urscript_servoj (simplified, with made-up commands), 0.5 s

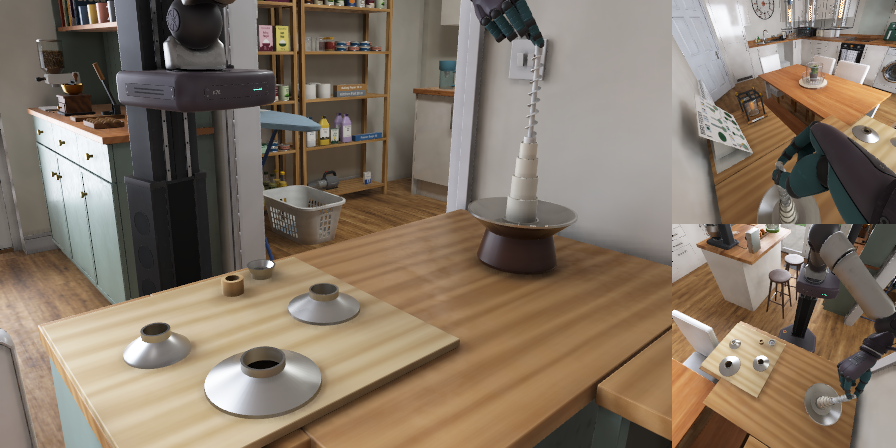R joints 4 52 50 72 85 -64 -34, 751 179 407, 58 28 -77, 43 -90 0, 0, tips 16 36 124, 16 58 125, 7 44 64, -10 42 58, -22 41 52. Torso joints 863. Camera 1086 -808 393, -59 75 -31, 79 62 0
servoj([0.0760, 0.9141, 0.8765, 1.2627, 1.4756, -1.1117, -0.5872])
rq_move(255)
set_thumb([0.016, 0.036, 0.124])
set_index([0.016, 0.058, 0.125])
set_middle([0.007, 0.044, 0.064])
set_ring([-0.010, 0.042, 0.058])
set_little([-0.022, 0.041, 0.052])
set_torso([0.863])

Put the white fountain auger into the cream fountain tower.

servoj([0.0631, 0.9705, 0.8372, 1.2873, 1.4159, -1.0805, -0.5070])
rq_move(254)
set_thumb([0.020, 0.072, 0.105])
set_index([0.023, 0.023, 0.105])
set_middle([0.007, 0.045, 0.063])
set_ring([-0.010, 0.043, 0.056])
set_little([-0.021, 0.042, 0.051])
